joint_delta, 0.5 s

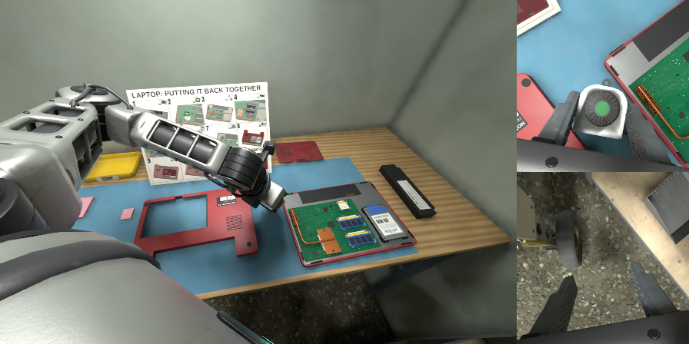R joints -39 0 10 54 -145 9 -51, -37 -281 498, 15 -5 -99, 15 -99 8, 60. L joints 75 52 -100 133 -139 74 78, 383 147 935, 44 -9 -89, -19 -98 0, 51. Torso joints 475. Base. Head 28 47. Camera 110 37 1348, 60 32 -73, 47 -88 0

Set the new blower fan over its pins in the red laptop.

L518454499446561433346489 B500500500
